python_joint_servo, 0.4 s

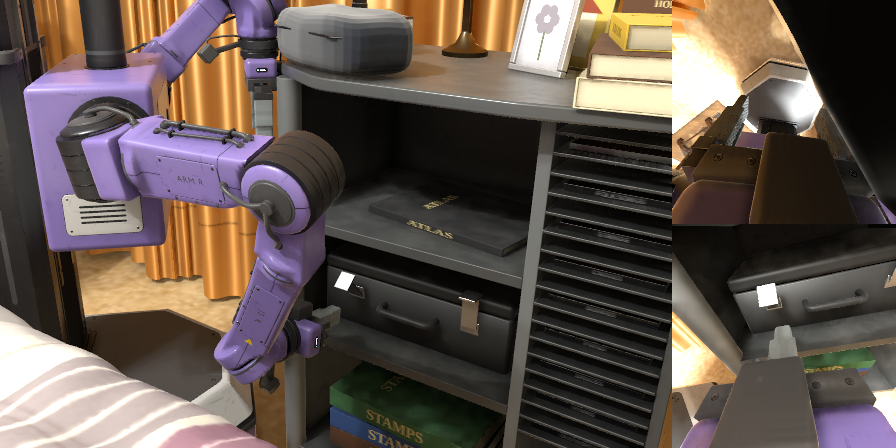R joints 101 41 7 127 -96 85 -57, 386 -145 399, 71 69 -17, 70 -72 0, 0. L joints 134 30 84 123 100 102 -123, 292 31 681, 0 0 -100, 0 -100 0, 94. Torso joints 304. Camera 216 -1129 964, 16 91 -37, 98 -17 1
right.servo_j([1.767, 0.711, 0.131, 2.222, -1.681, 1.492, -0.990])
right.gripper.move(0.000)
left.servo_j([2.341, 0.522, 1.473, 2.142, 1.738, 1.780, -2.144])
left.gripper.move(0.094)
torso.move(0.304)

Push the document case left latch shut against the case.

right.servo_j([1.740, 0.623, 0.243, 2.200, -1.551, 1.456, -1.000])
